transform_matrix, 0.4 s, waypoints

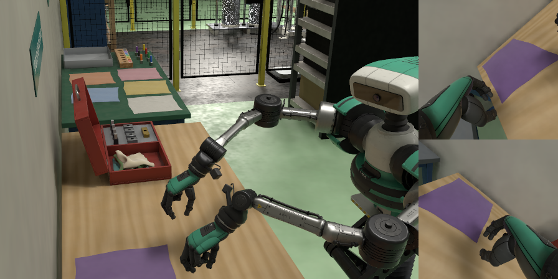R 674 -111 127, 0 0 -100, 100 0 0, 28, tips 15 25 125, 24 68 126, 6 68 125, -10 40 66, -21 39 59. L 672 143 126, 0 0 -100, -100 6 0, 28, tips 15 -25 125, 24 -68 126, 6 -68 125, -10 -40 66, -21 -39 60. Base. Camera 941 1148 951, -25 -88 -41, -97 26 2
right matrix: 0.000 1.000 0.001 0.674 1.000 0.000 0.001 -0.111 0.001 0.001 -1.000 0.127; gripper: 0.028; thumb: 0.015 0.025 0.125; index: 0.024 0.068 0.126; middle: 0.006 0.068 0.125; ring: -0.010 0.040 0.066; little: -0.021 0.039 0.059
left matrix: -0.061 -0.998 -0.004 0.672 -0.998 0.061 -0.004 0.143 0.004 0.004 -1.000 0.126; gripper: 0.028; thumb: 0.015 -0.025 0.125; index: 0.024 -0.068 0.126; middle: 0.006 -0.068 0.125; ring: -0.010 -0.040 0.066; little: -0.021 -0.039 0.060
base: 0.000 0.000 0.000

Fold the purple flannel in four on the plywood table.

right matrix: 0.017 1.000 0.001 0.694 1.000 -0.017 -0.001 -0.110 -0.001 0.001 -1.000 0.100; ring: -0.010 0.040 0.065
left matrix: -0.029 -1.000 -0.003 0.689 -1.000 0.030 -0.006 0.140 0.006 0.003 -1.000 0.099; little: -0.021 -0.039 0.059
